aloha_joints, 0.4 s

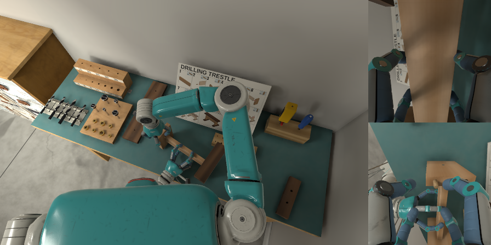R joints 95 26 -90 98 -85 73 -8, 387 -12 183, 0 0 -100, 12 -99 0, 56, tips 0 -35 123, 34 0 123, 0 34 123, -34 0 123. L joints -1 -1 -59 87 -101 -19 145, 340 -128 72, 77 -64 1, -44 -54 -71, 78, tips 0 48 122, 44 0 123, 0 -43 122, -49 0 122. Torso joints 569. Base. Camera 28 -166 1025, 44 4 -90, -4 -100 -7
[-0.022, -0.012, -1.032, 1.523, -1.767, -0.339, 2.525, 0.62, 0.000, 0.048, 0.122, 0.044, 0.000, 0.123, 0.000, -0.043, 0.122, -0.049, 0.000, 0.122, 1.659, 0.457, -1.570, 1.713, -1.486, 1.277, -0.131, 0.44, 0.000, -0.035, 0.123, 0.034, 0.000, 0.123, 0.000, 0.034, 0.123, -0.034, 0.000, 0.123, 0.569, 0.000, 0.000, 0.000]

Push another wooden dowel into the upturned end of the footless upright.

[-0.025, -0.013, -1.030, 1.525, -1.764, -0.336, 2.523, 0.50, 0.000, 0.004, 0.106, -0.016, -0.004, 0.086, 0.005, 0.014, 0.083, 0.008, -0.004, 0.092, 1.660, 0.465, -1.575, 1.782, -1.504, 1.268, -0.067, 0.45, 0.000, -0.035, 0.123, 0.035, 0.000, 0.123, 0.000, 0.035, 0.123, -0.035, 0.000, 0.123, 0.569, 0.000, 0.000, -0.001]
